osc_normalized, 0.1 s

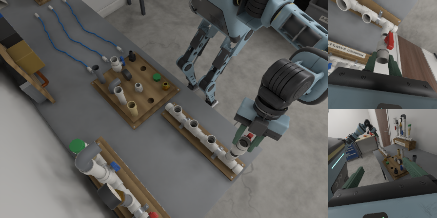R 392 -231 1147, 20 96 -18, 98 -21 -1, 110. L 499 575 1080, 41 15 -90, -35 94 0, 32. Base. Camera 754 592 1637, -24 -38 -89, -79 61 -5

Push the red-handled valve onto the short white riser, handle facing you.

[0.000, 0.000, 0.000, 0.000, 0.000, 0.000, -1.00, 0.000, 0.001, -0.027, 0.000, 0.000, 0.000, 1.00, 0.000, 0.000, 0.000]
